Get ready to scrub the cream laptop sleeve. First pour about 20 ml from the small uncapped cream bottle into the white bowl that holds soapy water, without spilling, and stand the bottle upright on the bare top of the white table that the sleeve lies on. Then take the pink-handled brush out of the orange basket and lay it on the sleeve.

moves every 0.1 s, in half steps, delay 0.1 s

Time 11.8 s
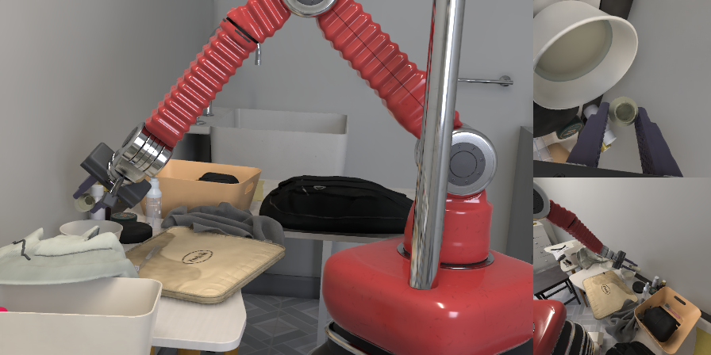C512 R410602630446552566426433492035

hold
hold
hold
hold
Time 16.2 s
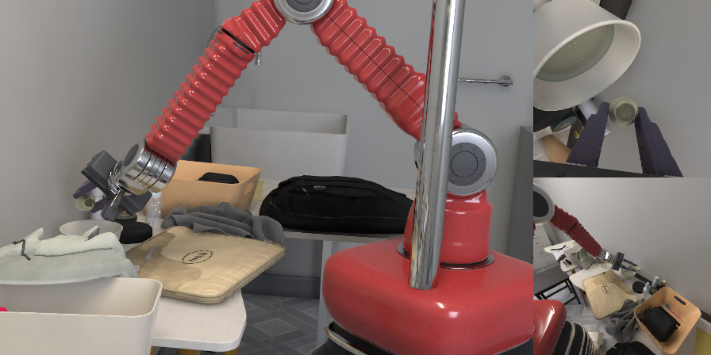C512 R410601630444542571429431485035

R500498500508500504500
R500498500509500506500
R500496500508500504500
R502496499508500504500
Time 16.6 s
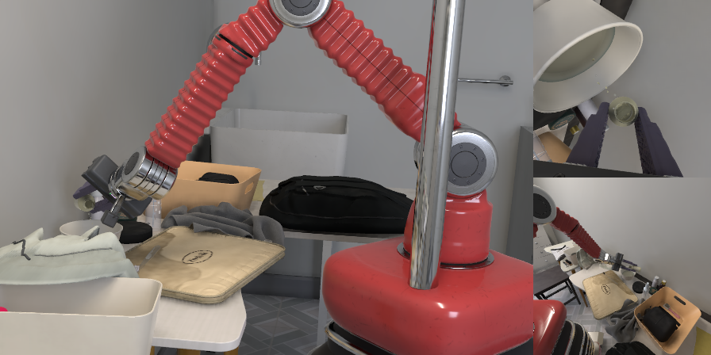C512 R410602630443538573431430482035

R500496497508500504500
R502496499507500502500
hold
hold
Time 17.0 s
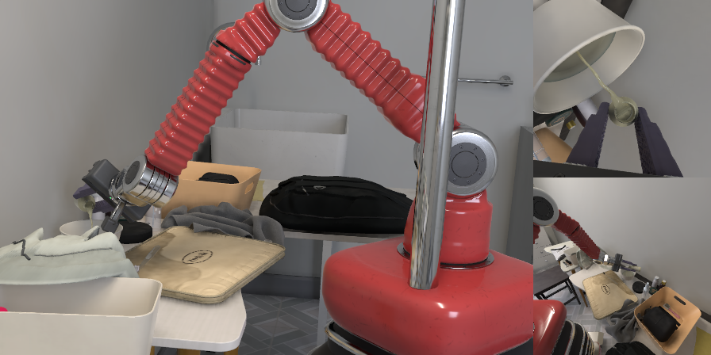C512 R410601630442533575432430478035

R500498500
hold
hold
hold
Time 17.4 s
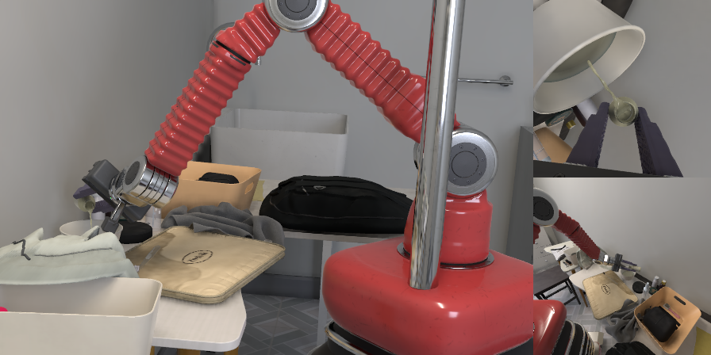C512 R410601630442533575432430478035

hold
hold
hold
hold
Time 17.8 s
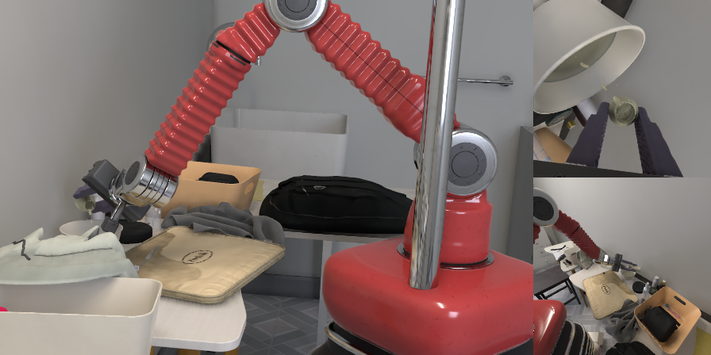C512 R410601630442533575432430478034

hold
hold
hold
hold
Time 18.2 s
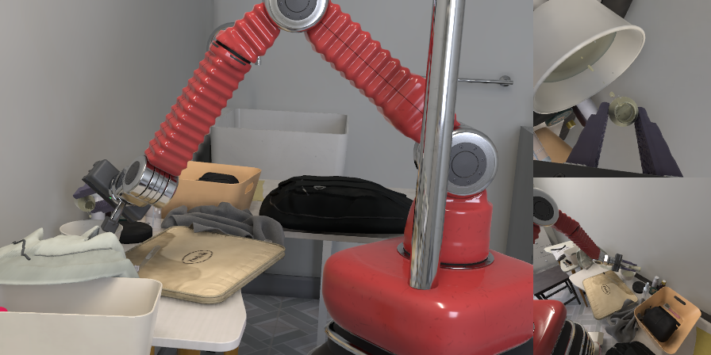C512 R410601630442533575432430478034

hold
hold
hold
hold
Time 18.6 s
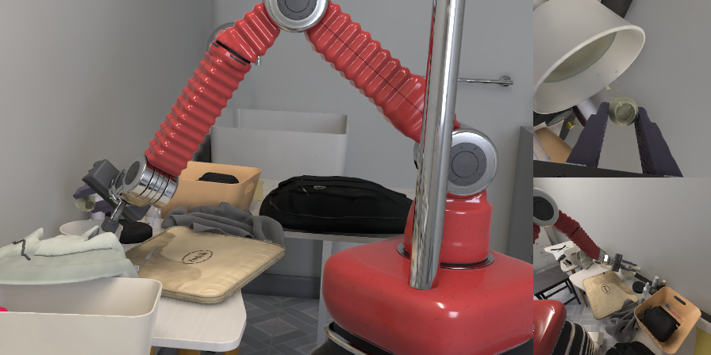C512 R410601630442533575432430478034

R500498500489500496500
R501500502477500490500
R503500500466502485500
R504498499461508485500
